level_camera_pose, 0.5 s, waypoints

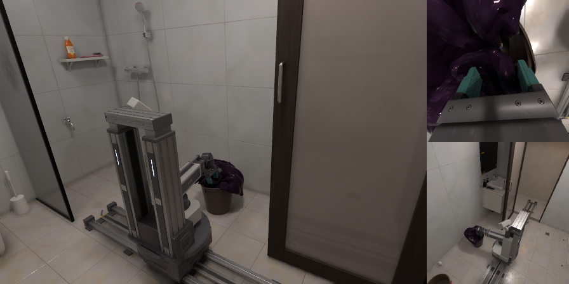R -53 928 1569, 18 98 -4, -54 6 -84, 70. Base. Camera 1228, -2 37 93, 100 5 0
R487732642518598496446506416070 B500500500

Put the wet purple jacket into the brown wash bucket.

R487702642518598496446507416070
